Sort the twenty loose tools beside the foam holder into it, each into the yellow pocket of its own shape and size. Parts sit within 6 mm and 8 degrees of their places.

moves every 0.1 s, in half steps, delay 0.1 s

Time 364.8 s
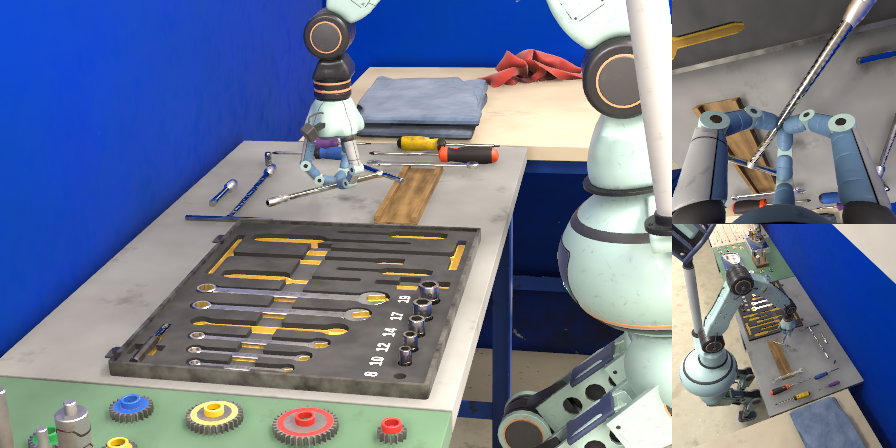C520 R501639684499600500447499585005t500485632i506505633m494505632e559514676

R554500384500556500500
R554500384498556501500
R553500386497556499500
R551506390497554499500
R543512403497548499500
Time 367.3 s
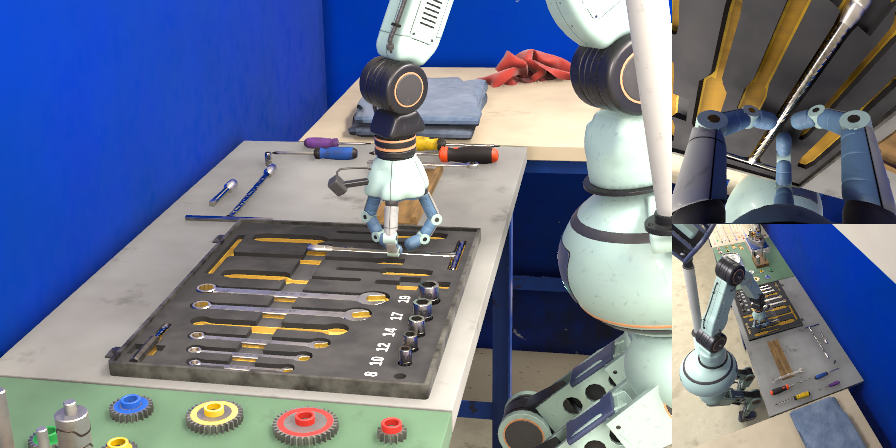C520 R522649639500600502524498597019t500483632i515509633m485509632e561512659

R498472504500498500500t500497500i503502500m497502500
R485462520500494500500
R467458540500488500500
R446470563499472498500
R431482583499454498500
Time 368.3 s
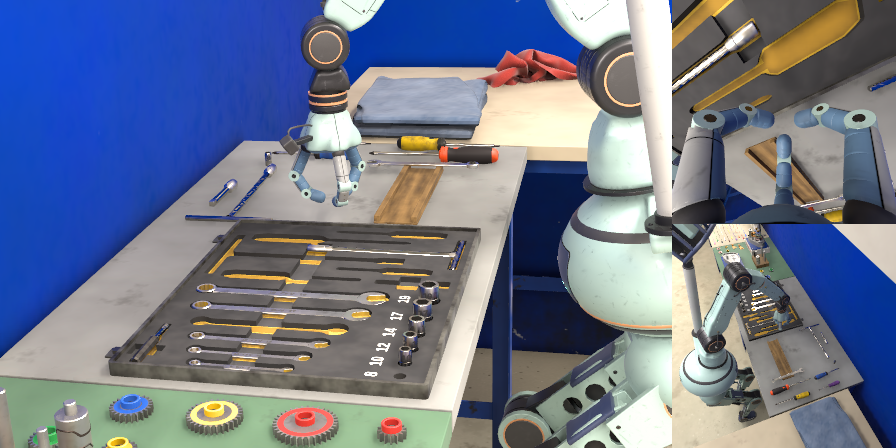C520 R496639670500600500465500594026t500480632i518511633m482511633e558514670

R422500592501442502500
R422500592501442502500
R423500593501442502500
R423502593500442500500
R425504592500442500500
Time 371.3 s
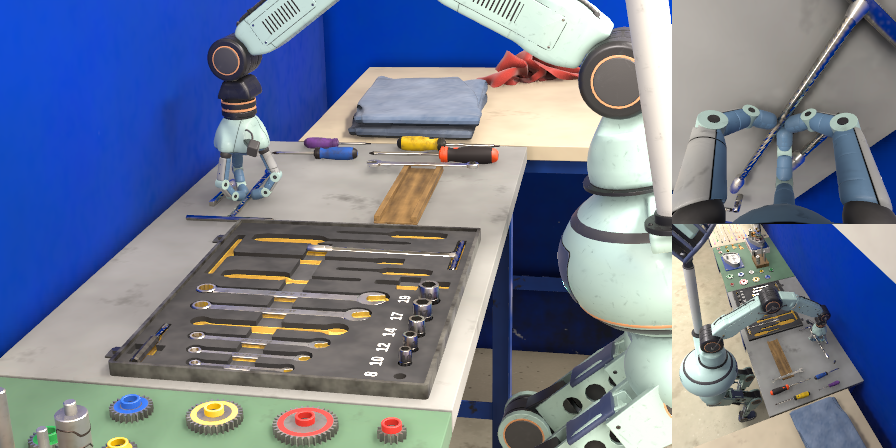C520 R459652715500600500402500522007t500482633i507505633m493505633e531546691

Rt500504499i497498497m503498497
Rt500506497i494496494m506497494
R500500500t500506496m507496494
R500486500t500506496i493495494
R501470497t500506497
R506452481500506500500i493496495
R513442459500516500500
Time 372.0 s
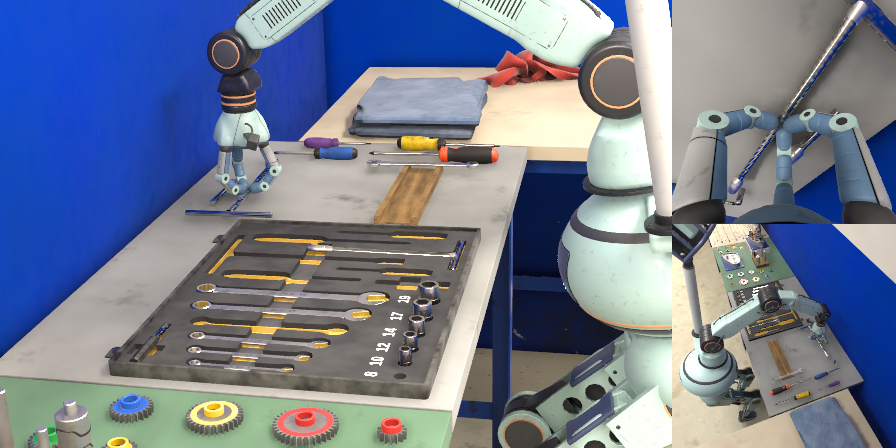C520 R459648715500600500402500522006t500484632i507505632m493504633e531545691

R525450430500536500500
R533466403500554500500
R538484392500564500500
R538494389499566498500
R538498389499566498500
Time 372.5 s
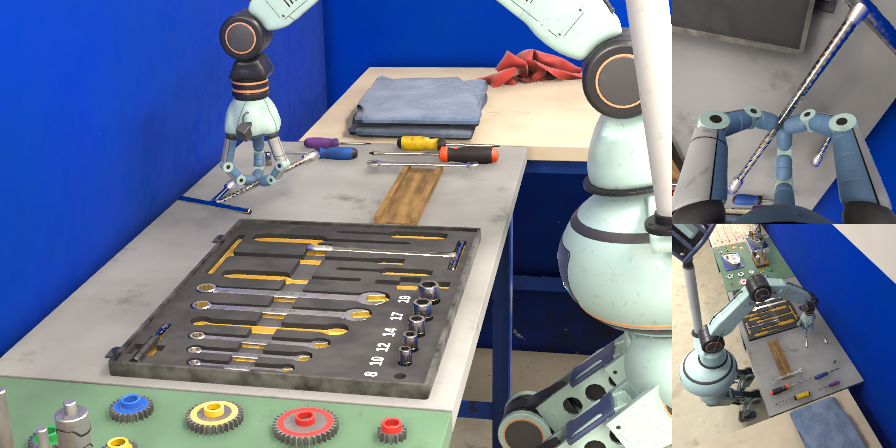C520 R467639691499600501421499562006t500484632i507505633m493505633e539531680

R538498389499568498500
R539498386498570501500
R539498386498568501500
R538500389499566498500
R537504390499566498500
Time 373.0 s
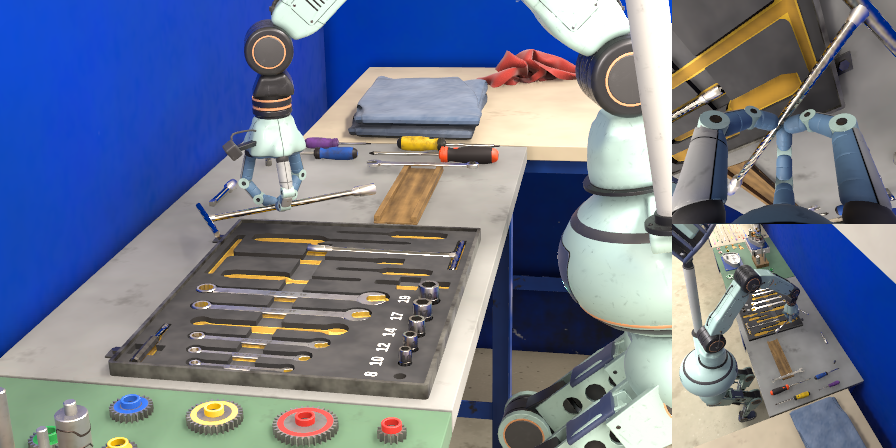C520 R477639661499600501473499596006t500484632i506505633m493504633e546523668

R535510401499562498500
R530514416498554501500
R519520446498538501500
R510520469497526499500
R504512488499512498500
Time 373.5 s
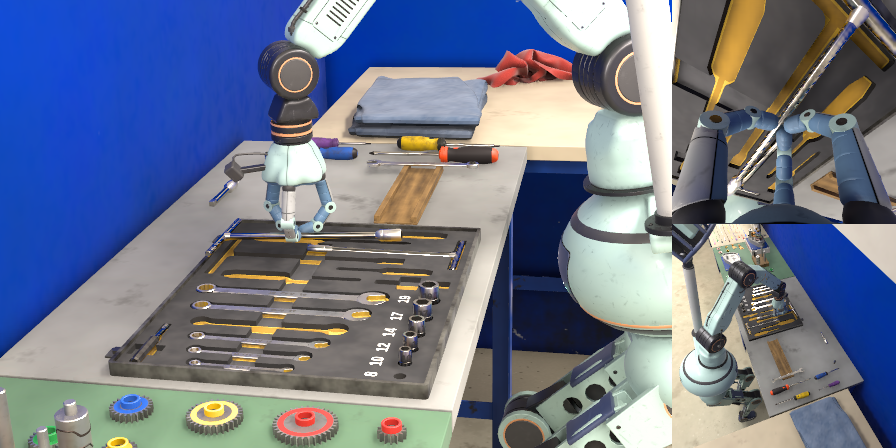C520 R485643639499600501520500598006t500484632i506505633m493504633e547522658

hold
hold
hold
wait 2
R499498503
hold
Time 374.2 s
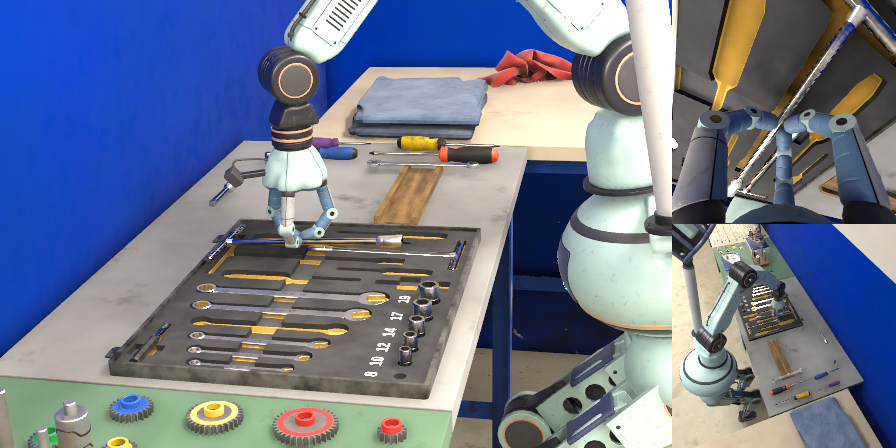C520 R485644638500600500523500597006t500484632i506505633m493504633e546523657

hold
hold
R500510500503496505500
R500520500506494508500
R499520498505496507500
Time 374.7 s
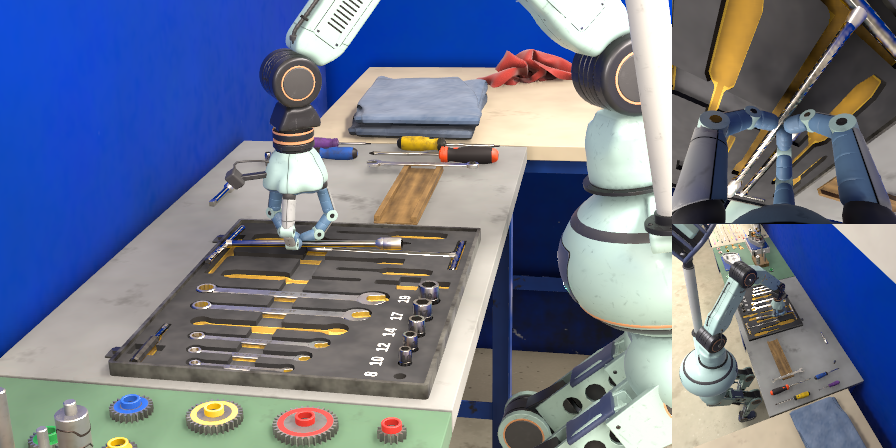C520 R485646639498600502521499598006t500484632i506505633m493504633e546523657

R500516500i493495494m507495494
R501512502t500504498i497497496m504497496
R500506500t500501499i503501498m497501498
Rt500499500i508503500m493504500
Rt500498500i509503500m492504500
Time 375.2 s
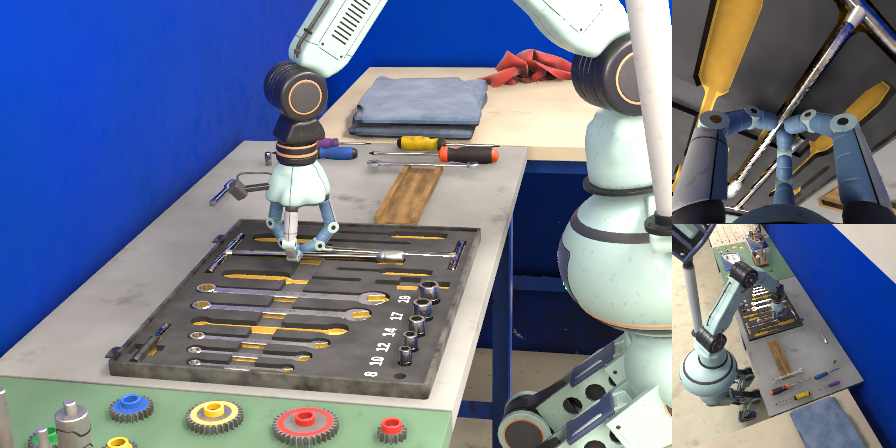C520 R485649638496600503520498598007t500484632i507506632m492506632e545525656

Ri507503501m493503501
hold
Rm499500500
R500486500
R499470506502498499500t500496500i504502500m496502500
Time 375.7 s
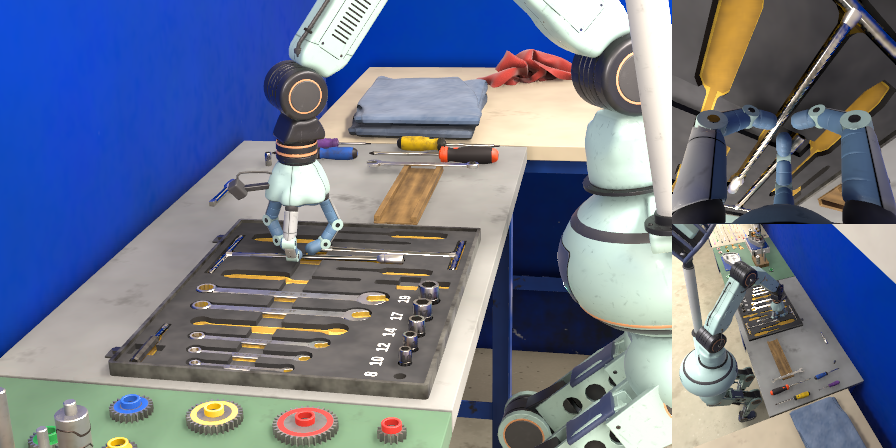C520 R485649638496600503520498598019t500482632i515509632m485509633e545524656

R489460527502494499500
R476458553500486500500t500496500
R463468581499466498500
R452482603501448497500
R447494614502440496500
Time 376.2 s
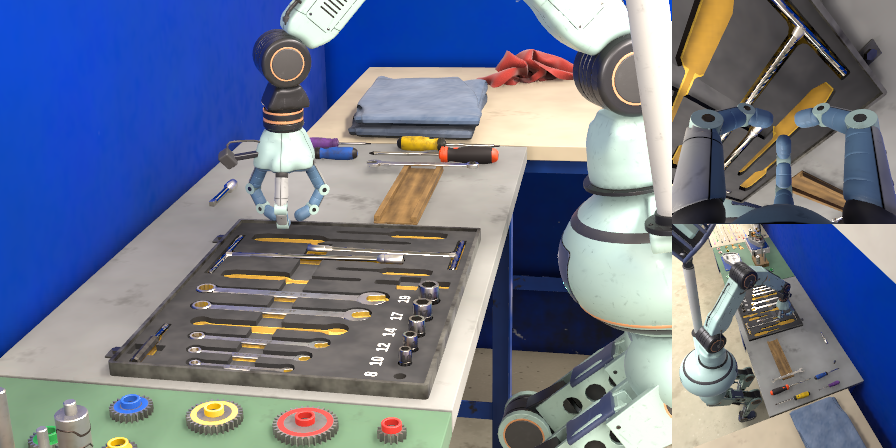C520 R479639652496600502502498600028t500478632i519511632m481511633e547521662

R446498616502438496500
R447500614501438497500
R447500614501438497500
R446500616502438499500
R447500614500438500500
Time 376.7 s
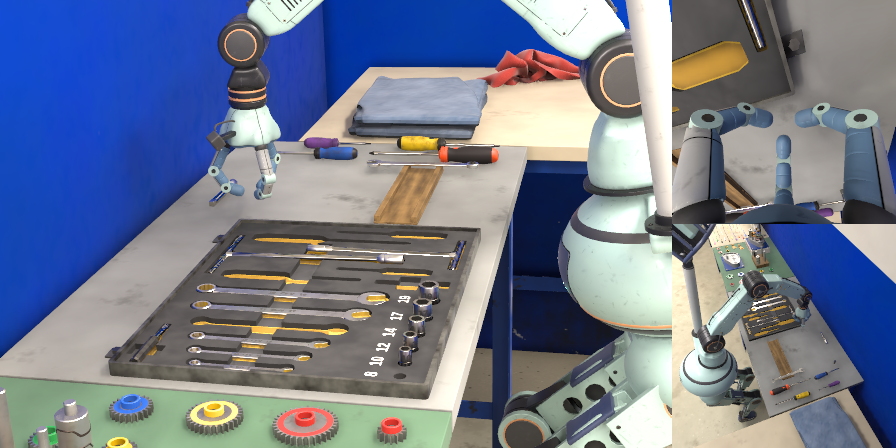C520 R464638684498600501446498584028t500478632i519511632m481511633e540529674

R447502614500438500500
R447504614502438499500
R453506605502444499500
R460510587500452500500
R471514561500464500500
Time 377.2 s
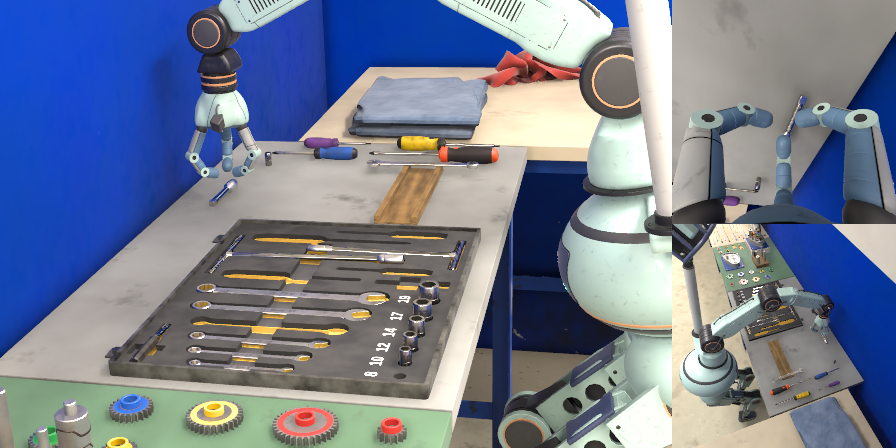C520 R451639713499600500410499544028t500478632i519511632m481511633e530546688

R482516537500476500500
R491510516
hold
hold
hold
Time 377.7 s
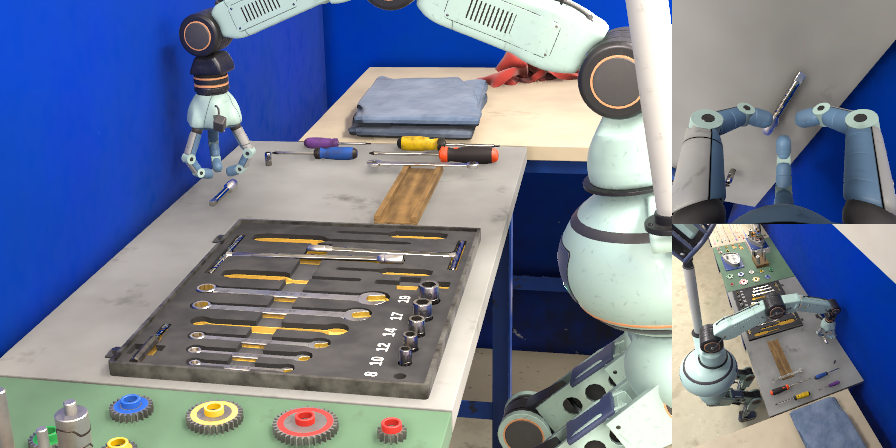C520 R447642721500600500405500530028t500478632i519511632m481511633e527556693

R500512500
R500524500500498500500
R500532500
R500534500
R500530500
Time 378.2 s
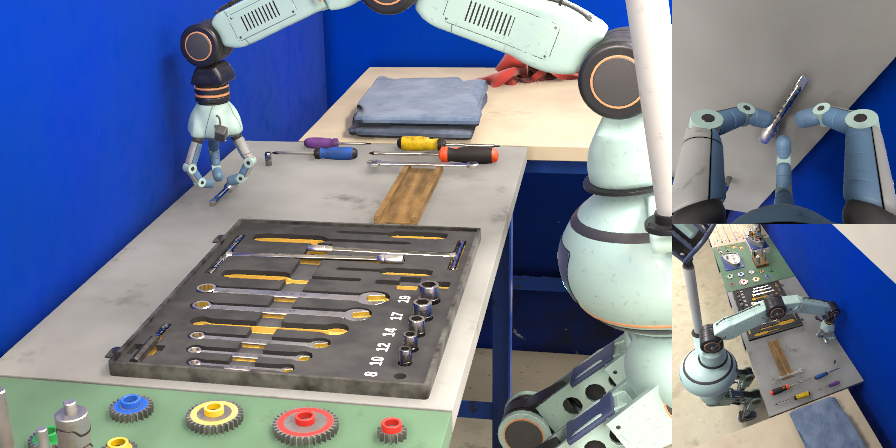C520 R447647721500600500404500530028t500478632i519511632m481511633e526557694

R500522500t500505500i496498500m505498500
R500514500
R500506500t500505500i496498500
Rt500504500i496498500m505497500
Rt500498500i496498500m504497500
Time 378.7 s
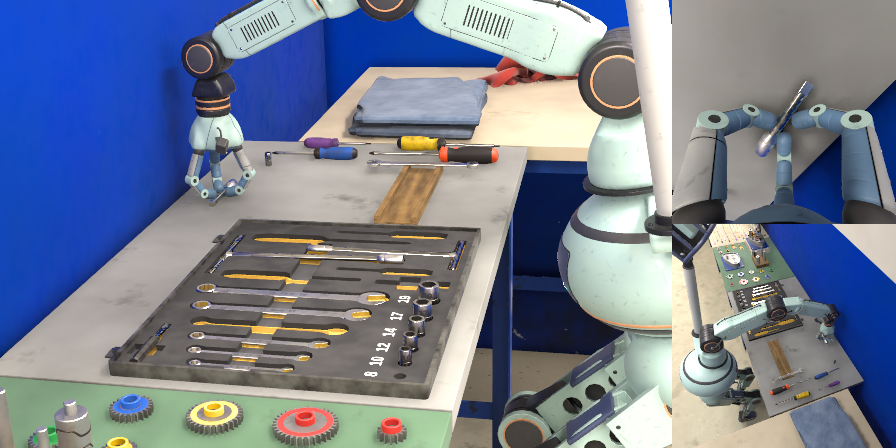C520 R447651721500600500404500530019t500483632i516509633m485509633e525560694

Ri496498500m504497500
Ri496497500m505497500
Ri496497500m505497500
Ri496497500m505497500
Ri495497499m505497499
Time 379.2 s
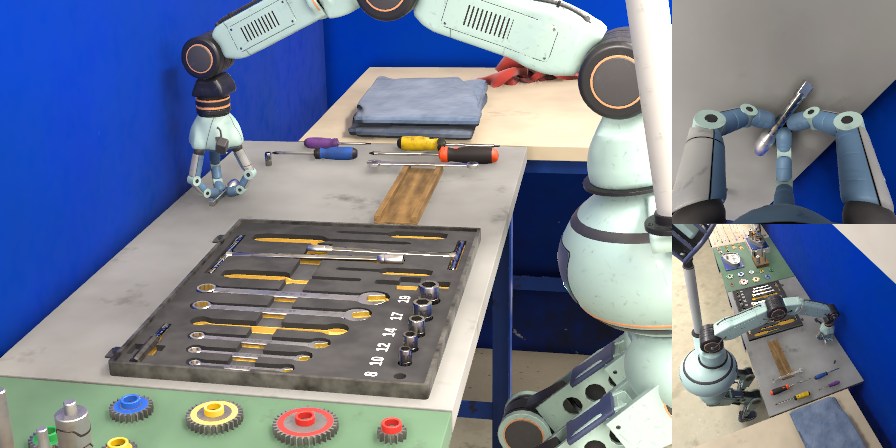C520 R447651721499600500404500530012t500480632i510506633m491505633e525560694

Rm505497499
Ri495497500m500500499
Rt500503499i498499499m502499498
R500498500t500505498i496498496m505497496
R500486500t500507497i494497494m508496494
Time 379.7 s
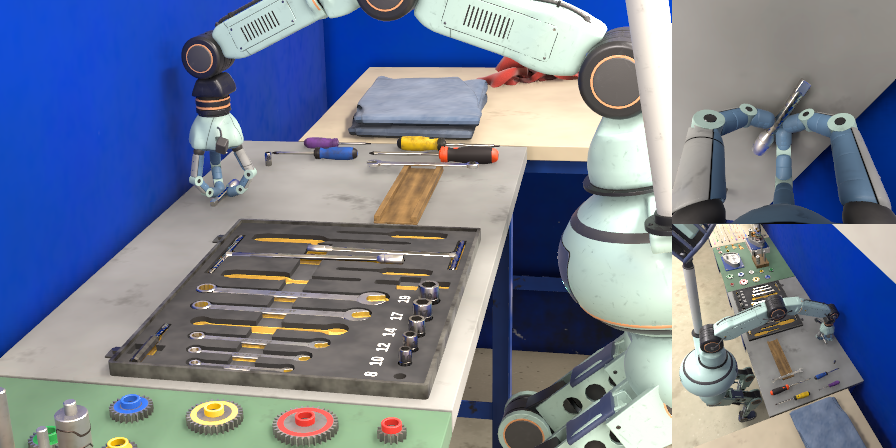C520 R447651721499600500404500530008t500480633i506504633m493504633e525560694

R502468496m508495494
R514450478500506500500t500506497i493496495m508495494
R531442457500512500500t500506497
R553452428502524499500
R568472405502536499500
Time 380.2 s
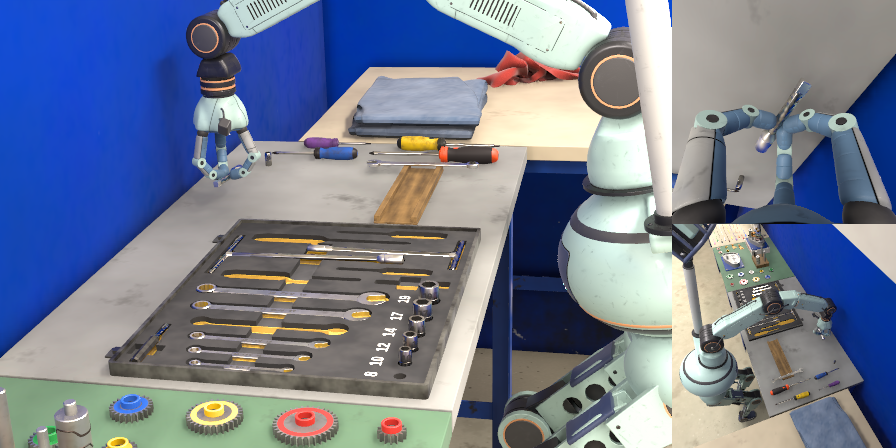C520 R454640712499600500408499539006t500482632i506504632m495504633e531544688

R575486391500542500500
R577494389497542499500
R578498394499542498500
R578500391499542498500
R578500391499542498500
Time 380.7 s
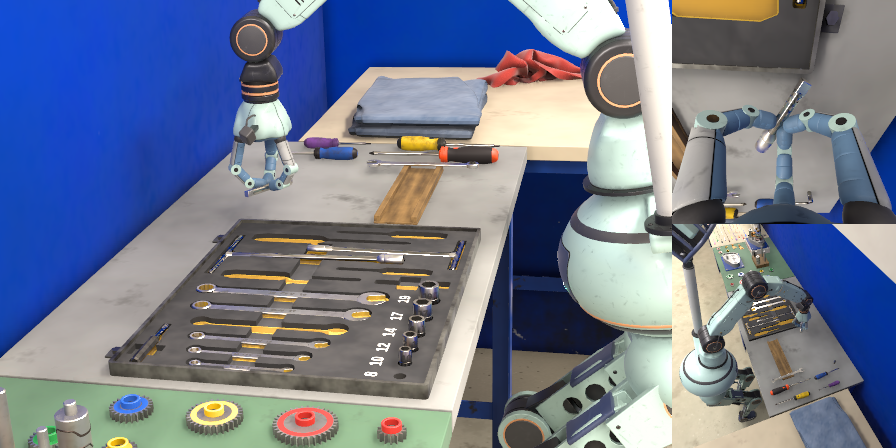C520 R472638685499600501427498569005t500482632i506504632m495504633e542527677

R577500392499542498500
R577500392499542498500
R578500391499544498500
R577500392497544499500
R575500393497542499500
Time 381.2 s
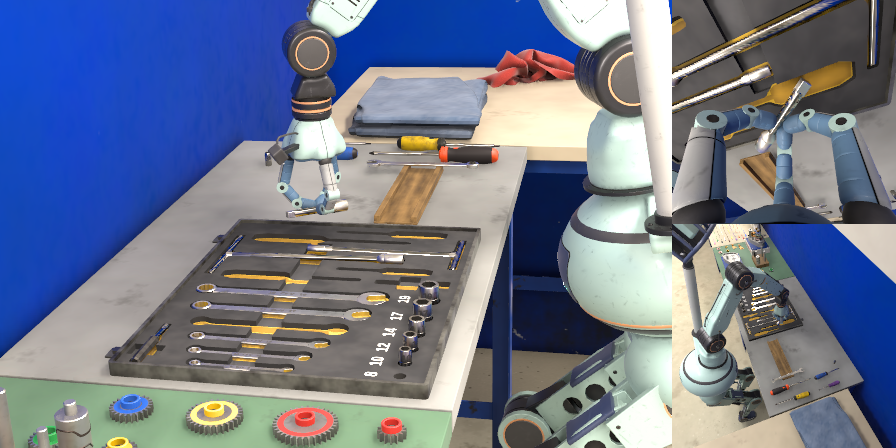C520 R493639655499600501460499592005t500482632i506504632m495504633e554516666

R575500393499542498500
R575500391499542498500
R577500389497544499500
R577502392497544499500
R569510402499538498500
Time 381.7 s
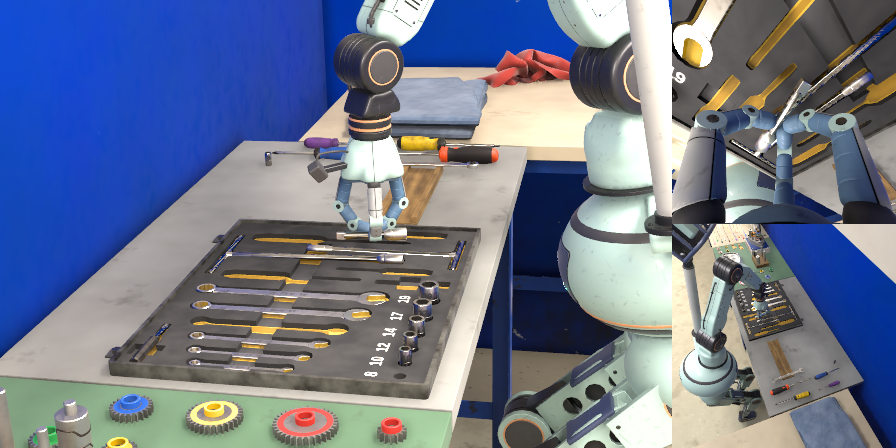C520 R514639626499600501499499600005t500482632i506504632m495504633e563511657

R558518415499534498500
R539524440499526498500
R521524467499516498500
R508516487497508499500
hold
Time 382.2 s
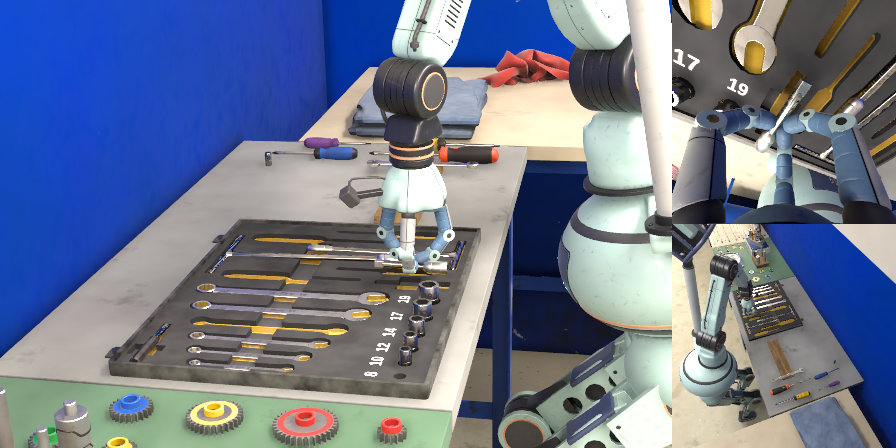C520 R526644609499600501522499598005t500482632i506504632m495504633e563513647

hold
hold
R500504500498502494500
R498508501498502489500
R498510501498502489500
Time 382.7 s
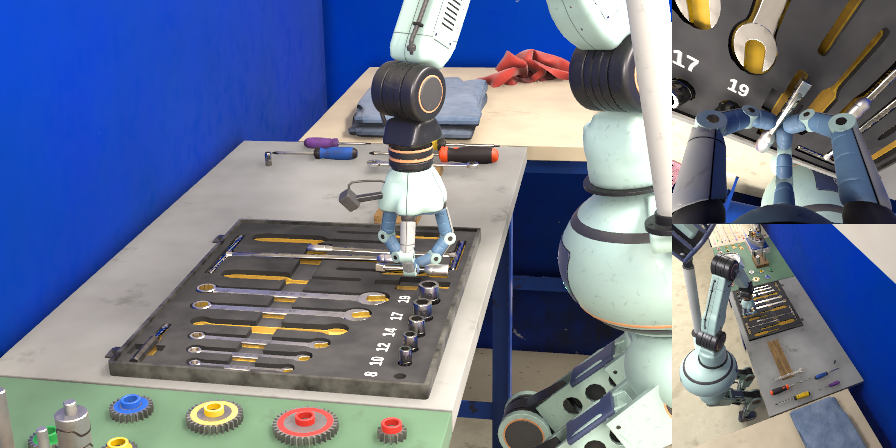C520 R526645609502600499524500597005t500482632i506504632m495504633e562513647

R498510501498500489500
R500510500
R500510500
R500508500
R500508500
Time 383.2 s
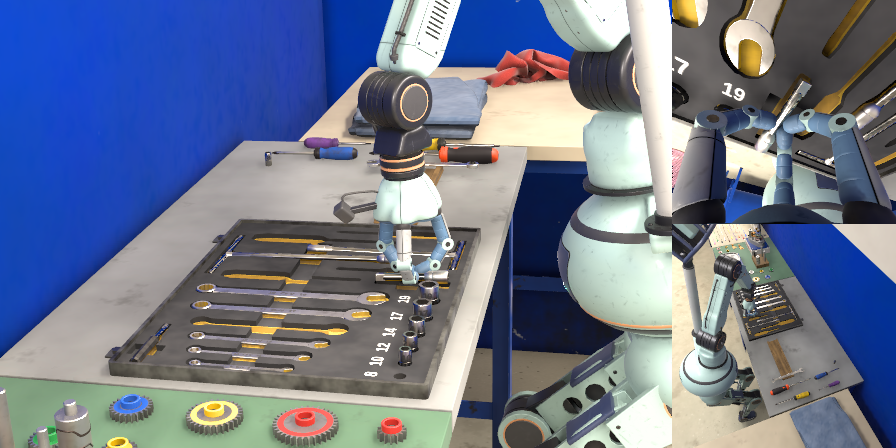C520 R526648609508600498524500597005t500482632i506504632m495504633e559516646

R500506500t500504498i497498497m503497496
R500504500t500501499i504502499m495502498
Rt500499500i509505500m490505499
Rm490505500
Rt500499501i507504501m492504501
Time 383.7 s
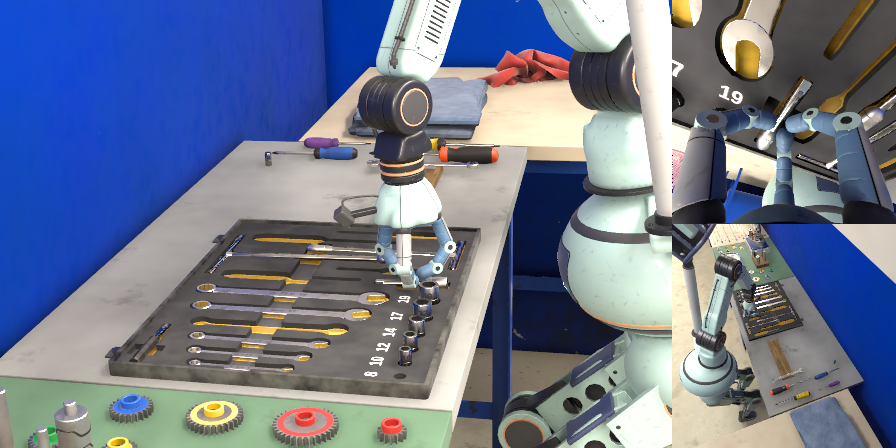C520 R526649609508600498524500597013t500482632i511507632m489506631e558516645

Rm496502501
R500498500i502501500
R500486500
R500472500
R500454500
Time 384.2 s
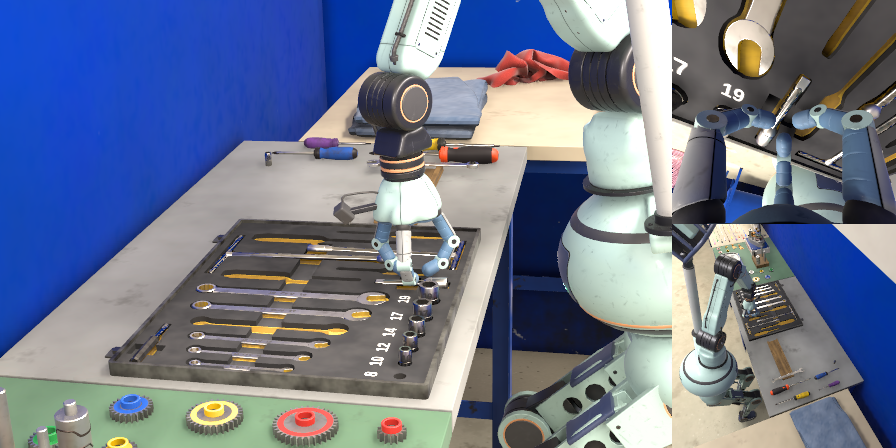C520 R526647609508600498524500597022t500481633i516510632m484509633e559516646

R500446500
R500452500
R500466500
R500484500
R500496500
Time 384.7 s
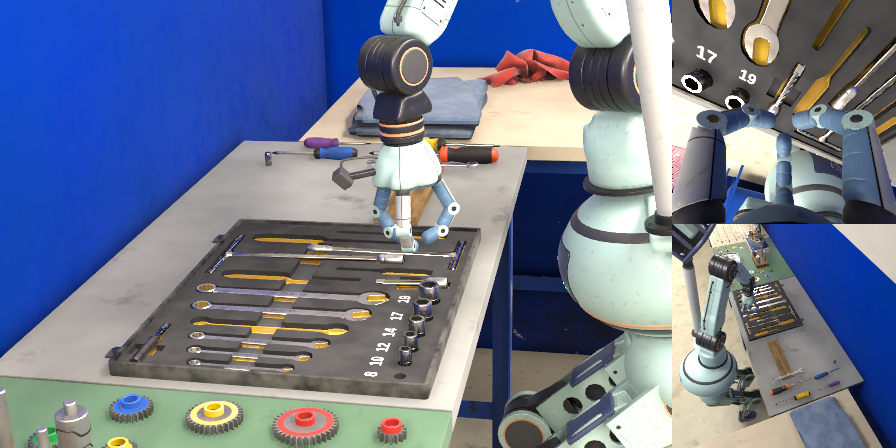C520 R526635609508600498524500597022t500481633i516510632m484509633e566510651

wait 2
Ri500500501
Rt500493506i506503506m494504506
Rt500477513i523513515m477513515
Rt500456516i539522516m461523516
Rt500450509i547527508m453527508
Rt500462502i533519501m467519501
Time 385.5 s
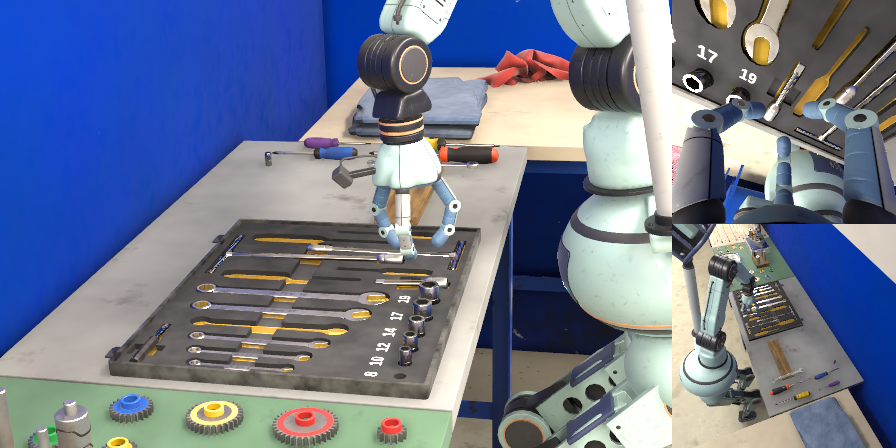C520 R526635609508600498524500597064t500460646i535520646m465520646e566510651

Rt500476497i520512497m479512497
hold
Rm496502499
R498500501t500504499i496497499m504497499
R496498512t500514500i490494500m511494500
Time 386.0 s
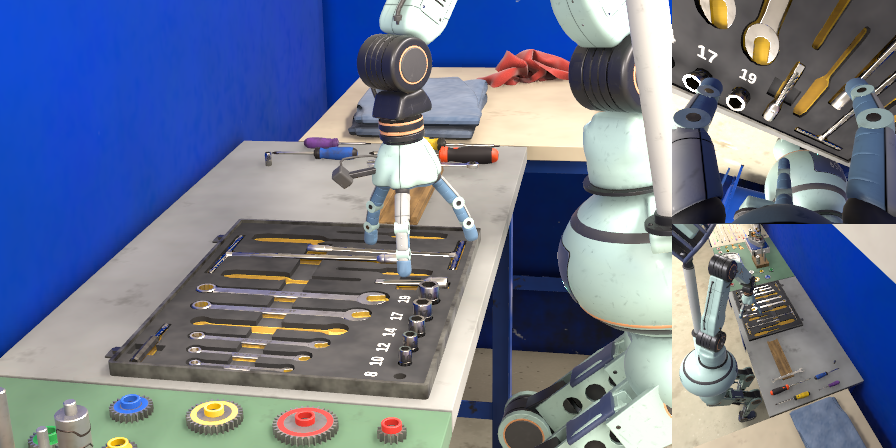C520 R526635609508600498524500597142t500418647i570541647m429541647e566510651

R494496526
R487498548t500510499i491495499m509495499
R480498570t500505499i491495499m509495499
R473500591501502502500t500504500i491495500m509494500
R469500611t500505500i490494500m510494500
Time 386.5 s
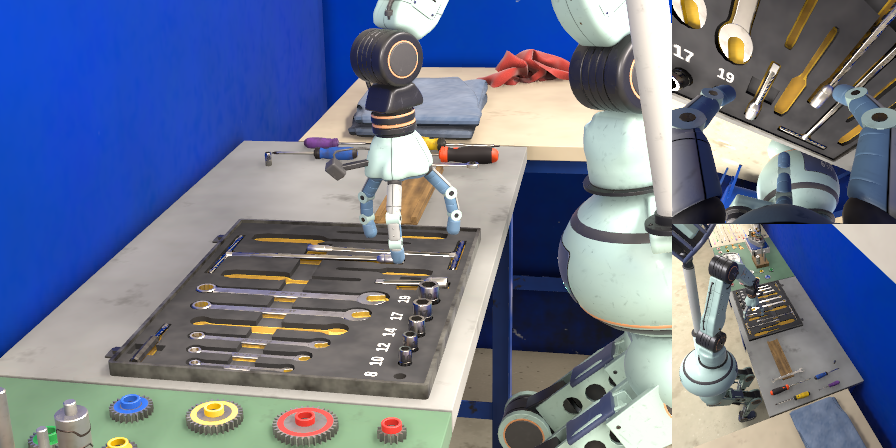C520 R523635619508600498524501597116t500434646i557533647m443533647e567509655

R468500621501500502500t500506500i489494500m511494500
R474500625502500503500t500508500i490494500m510494500
R479500626t500508500i490494500m511494500
R483498625t500508500i490494500m511494500
R491500625t500508500i490494500m510494500
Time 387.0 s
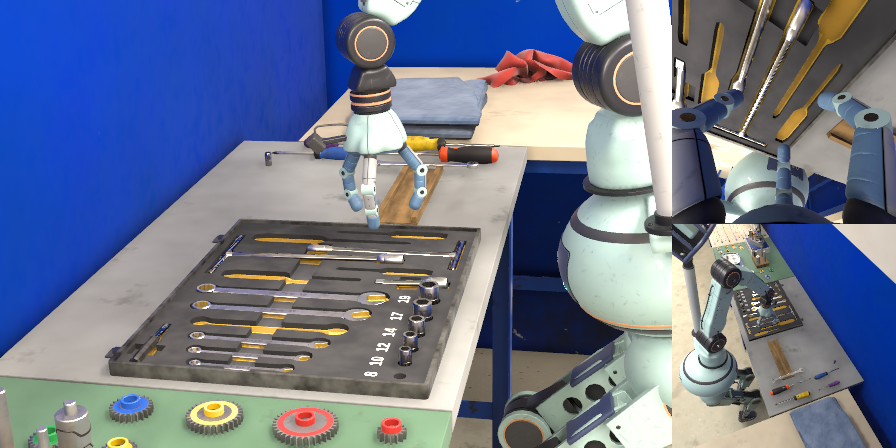C520 R516635651506600498525501597088t500443647i543525647m457525647e568508666

R495500627504500502500t500508500i490494500m510494500
R500500628t500511500i491495500m509495500
R505498625502500503500t500512500i496498500m504497500
R512500627t500512500i496498500m503498500
R518500626t500505500i499499500
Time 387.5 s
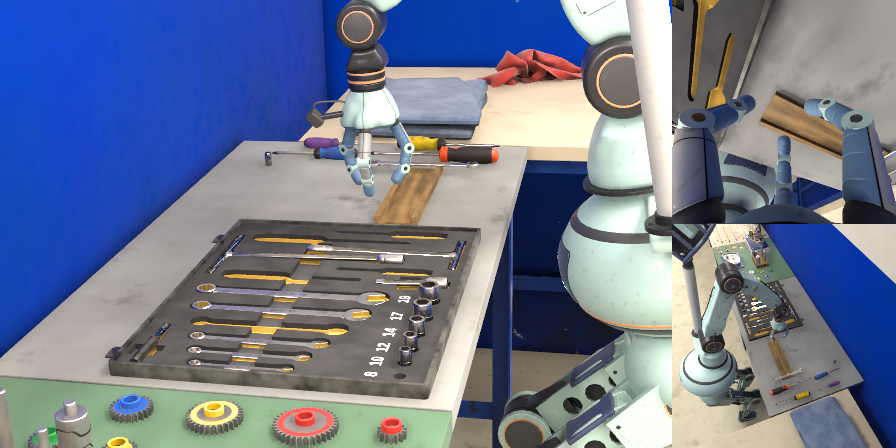C520 R515635686504600498525501597058t500457647i530517647m471517647e569508675

R523500622503500501500t500502499i493496498m507496498
R528500623504502502500t500505500i499499500m501500500
R532500621t500504499i497498499m503498499
R536500623503500501500t500507499i494497499m505497499
R540500623503500501500t500501500i500500501m500500501
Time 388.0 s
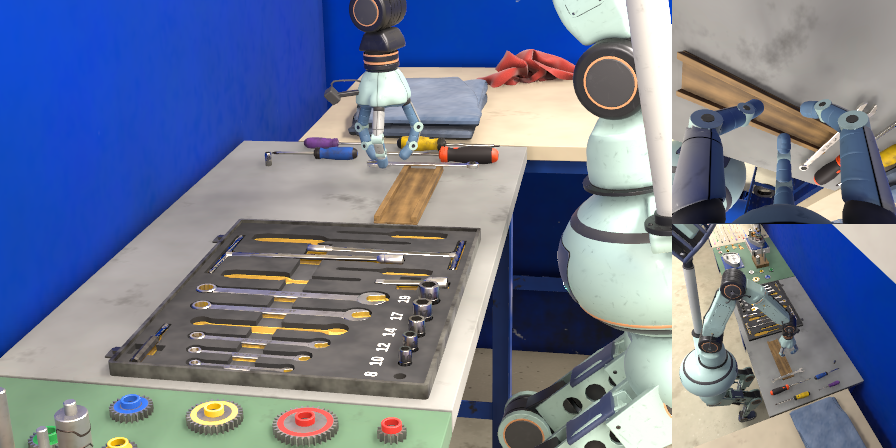C520 R522635719503600499526501597046t500466646i526515646m474515646e569509685

R542500619t500501501i503502501m497502501
R542500619503500501500t500499501
R541500617501500502500
R542502619501500502500
R542502619
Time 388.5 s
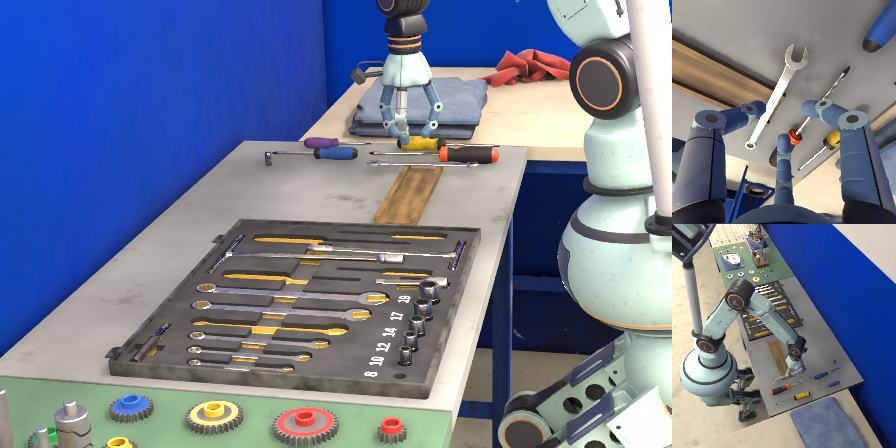C520 R533634752501600499526501597047t500468647i527516647m473516647e569514699

R536504606503500501500
R531506592
R523510566503500501500
R515512540
R507508517
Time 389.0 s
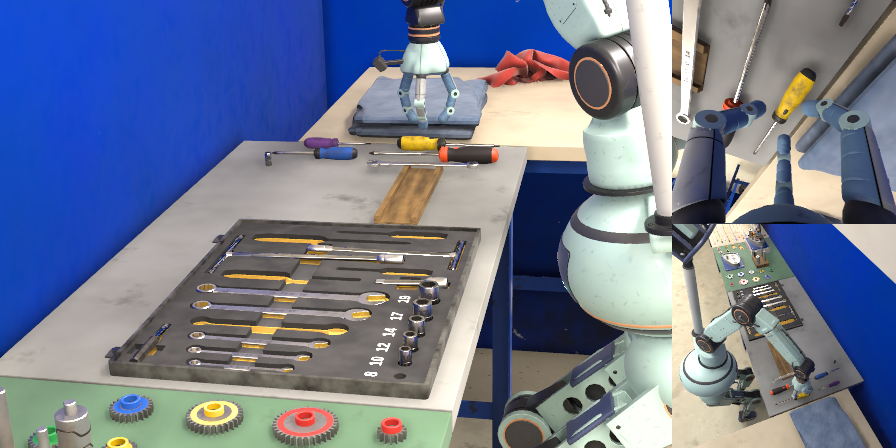C520 R543636778500600500526500597048t500468647i528516647m472516647e570522715

hold
hold
hold
hold
R497512499
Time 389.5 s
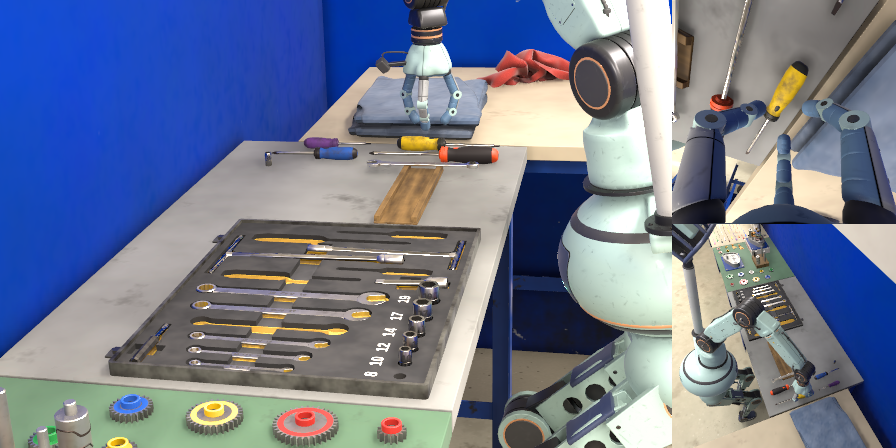C520 R543637781500600500526500597048t500468647i528516647m472516647e570523716

R496524501
R496532501
R497536502
R498532501
R498522501501500502500t500506500i495497500m505497500
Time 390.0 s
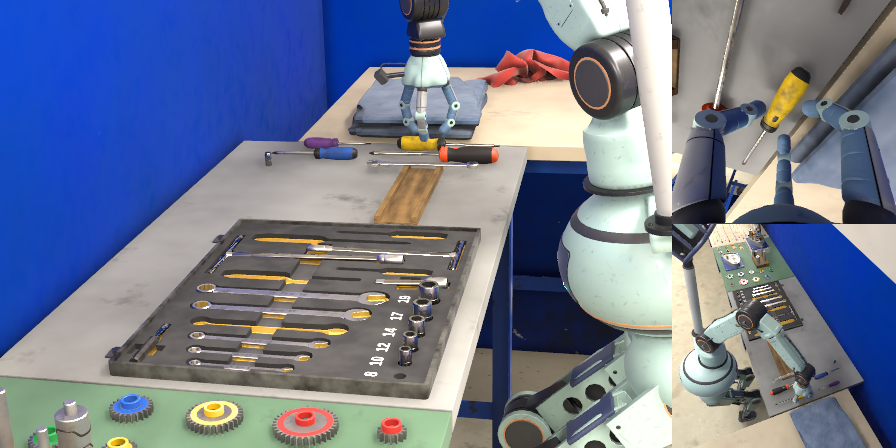C520 R543643781500600500526500597048t500468647i528516647m472516647e569526719

R500512500t500512500i490494500m510494500
R500506500t500512500i489494500m510494500
R500502500t500506500i495497500m505497500
Rt500508495i490493494m510493494
Rt500518490i480486486m521486486
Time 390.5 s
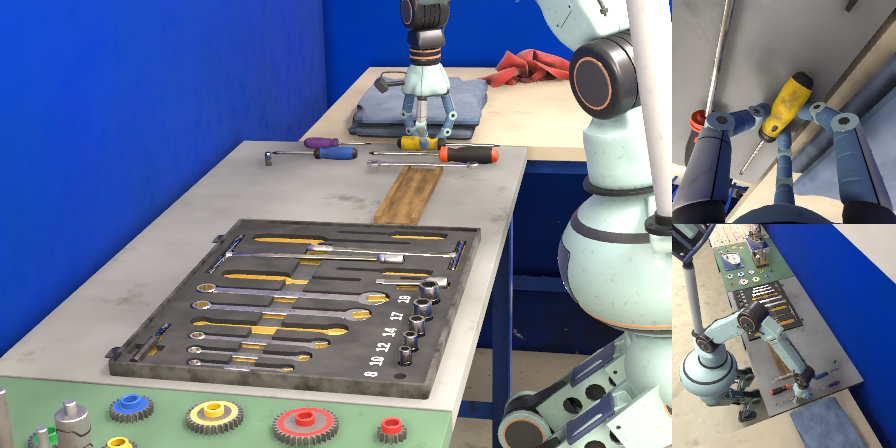C520 R542646781500600501526499597034t500475648i521514648m479513648e568527720

Rt500525486i473482480m528482480
Ri479483485m521483485
Rt500526487i482484487m518483487
R500496500t500527486i489484490m511484490
R500484500m511483490
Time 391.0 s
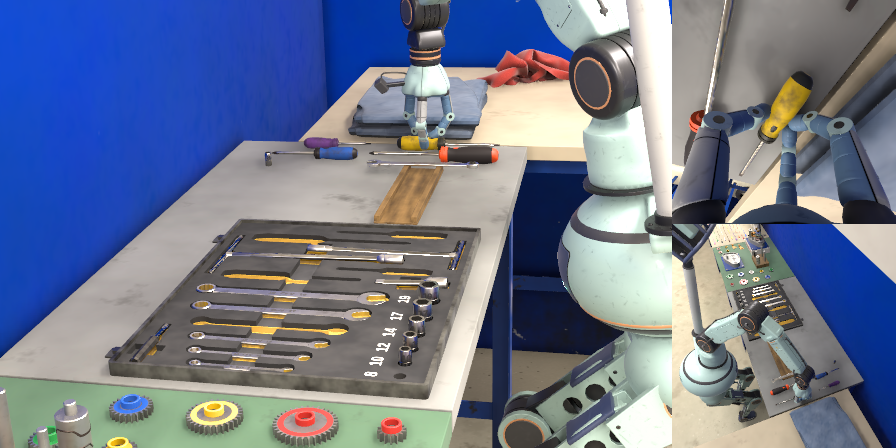C520 R542647781500600501526499597018t500475646i506511640m494511640e568527720

R499468496i490483490
R491452480
R480446456i490482490m510482489
R466454422
R455470398i491481490m509481489
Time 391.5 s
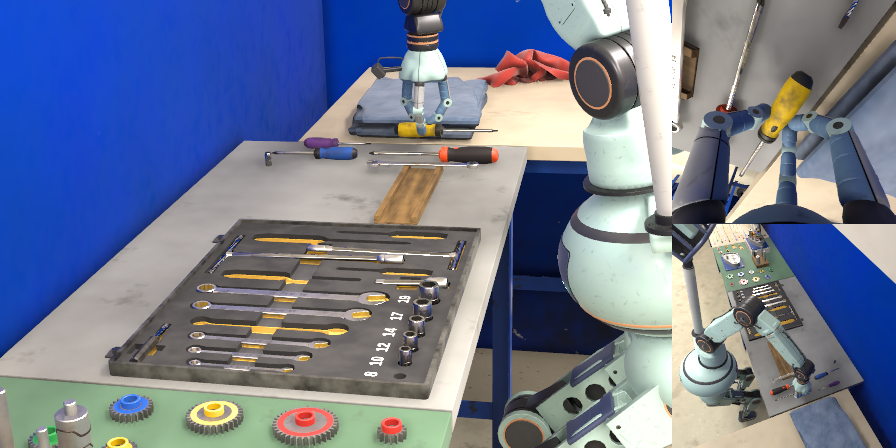C520 R540637776500600501526499597017t500476646i506511641m494511641e569521714

R448486385
R446496382
R448500381i492481490m508481490
R448500381
R449500382
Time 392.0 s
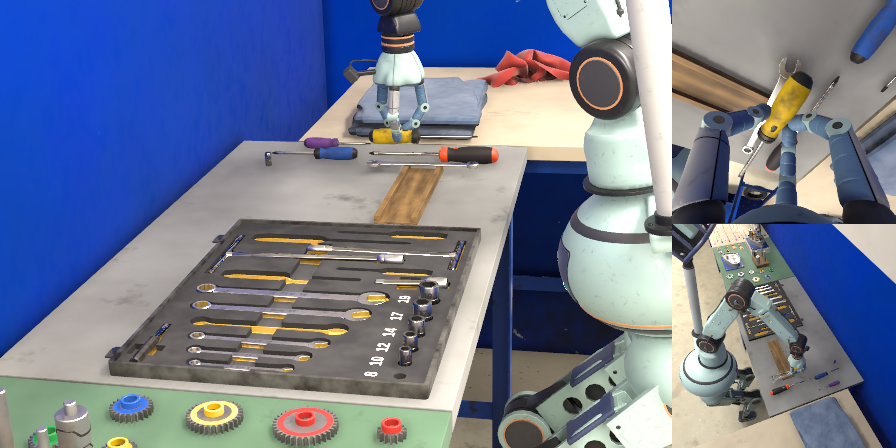C520 R527634746500600502526499597017t500475646i506511641m494511641e568513696

R448500385498498501500i493480491
R447500383i494480491m507480491
R446500382
R446498382
R447498383
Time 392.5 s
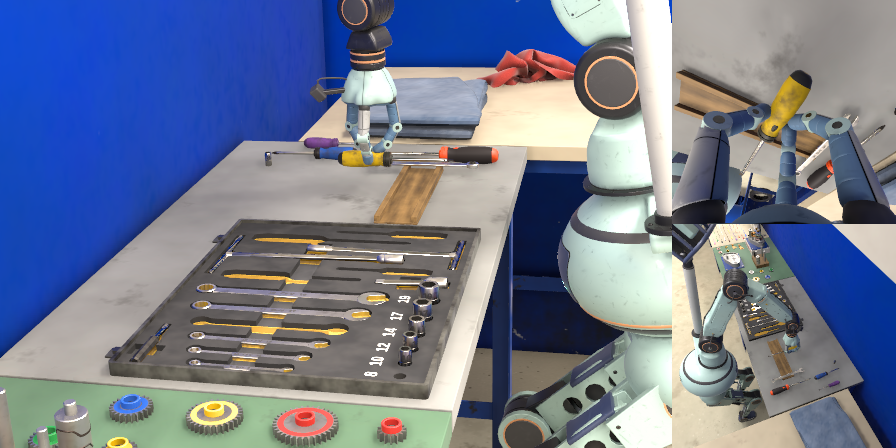C520 R513634714500600502525499597017t500475646i507510642m494511642e567510683

R447500383m505480491
R446500385
R446500385i495480491
R447500383497498499500
R446500382t500528485m504479491
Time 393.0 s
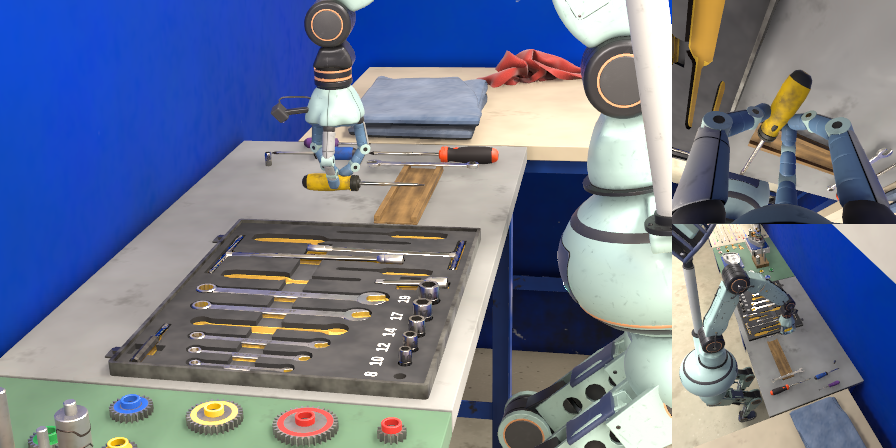C520 R498633682500600501525499597017t500475646i507510642m494511642e562512674

R447502383
R447502383
R446500382i496479491m503479491
R446502382
R446504385i497479492m502478492
